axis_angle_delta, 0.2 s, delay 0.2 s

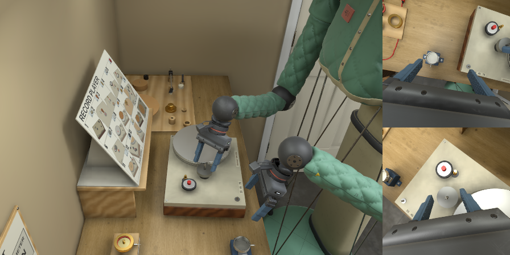R 613 98 956, 33 31 -89, 67 -74 -1, 65. L 515 322 1008, 40 -4 -92, -13 -99 -1, 110. Base. Camera 826 932 1790, -15 -77 -62, -99 16 4

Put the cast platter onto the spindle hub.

right position: -0.1 -2.5 2.0; rotation: 0.15 0.34 -0.93 22.0; gripper: 7.5
left position: 1.6 -5.2 -0.6; rotation: 0.11 0.09 -0.99 14.2
base: 0.0 0.0 0.0
